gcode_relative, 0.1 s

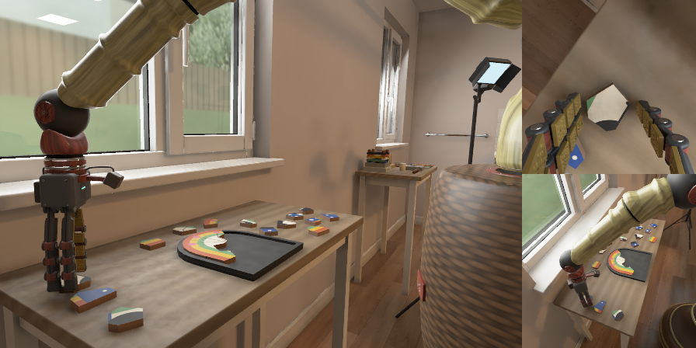R 792 105 30, 0 0 -100, 43 -90 0, 68. Camera 296 576 289, 29 -95 -13, -96 -30 2

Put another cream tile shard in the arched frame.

G91 G1 X0.4 Y0.1 Z-0.2 A0.0 B0.0 C0.0 S47.8
